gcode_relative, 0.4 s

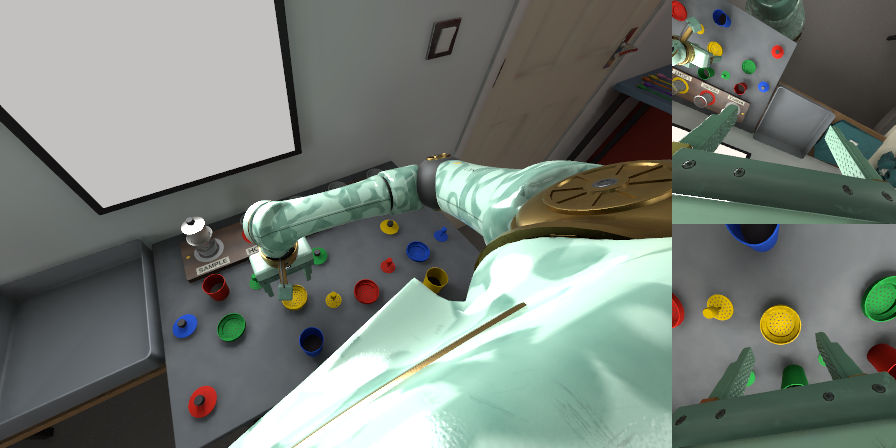R 367 -153 66, 1 1 -100, 26 97 1, 76. L 384 148 470, 0 0 -100, 0 100 0, 110. Base. Head -41 52. Camera 91 -50 631, 46 -41 -79, -66 -75 0

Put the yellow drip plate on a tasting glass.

T1 G91 G1 X-11.4 Y1.8 Z-4.3
